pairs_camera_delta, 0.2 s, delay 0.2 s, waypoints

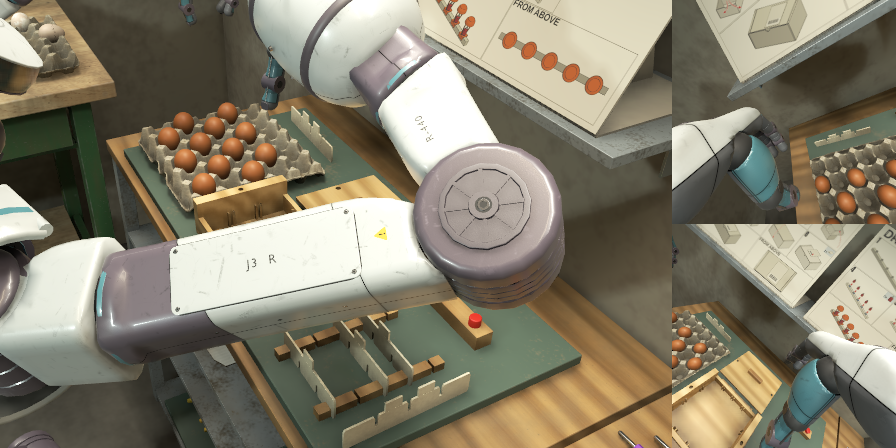R -35 -194 1029, -2 81 58, 72 -39 57, 119, tips 21 -14 152, 30 130 154, 6 130 155. L -244 -411 1446, -2 81 58, -72 39 -57, 61, tips 22 -17 153, 30 -99 155, 6 -98 155. Base. Camera 801, 2 -81 -58

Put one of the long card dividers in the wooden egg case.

L: position x=+0 y=+0 z=+0 grip=-9 thumb thumb_x=+0 thumb_y=-4 thumb_z=+0 index index_x=+0 index_y=+4 index_z=+0 middle middle_x=+0 middle_y=+4 middle_z=+0 | base forward=-33 left=+24 turn_left=-2.0
